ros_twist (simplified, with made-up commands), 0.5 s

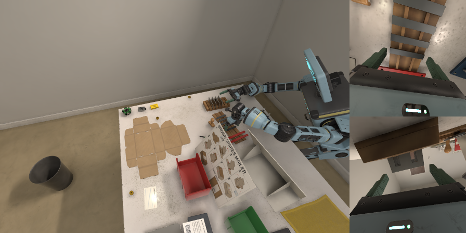R 773 -103 77, 86 47 -20, -48 88 2, 110. L 687 187 40, 0 0 -100, -79 -62 0, 106. Base. Camera 897 1072 1107, 18 -63 -75, -97 -24 -3

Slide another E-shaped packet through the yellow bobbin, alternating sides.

right_twist: {linear: {x: 0.000, y: 0.000, z: 0.000}, angular: {x: 0.00, y: 0.00, z: 0.00}}
right_gripper: {position: 0.110}
left_twist: {linear: {x: 0.002, y: 0.001, z: -0.023}, angular: {x: 0.00, y: 0.00, z: 0.00}}
left_gripper: {position: 0.082}
cmd_vel: {linear: {x: 0.000, y: 0.000}, angular: {z: 0.000}}
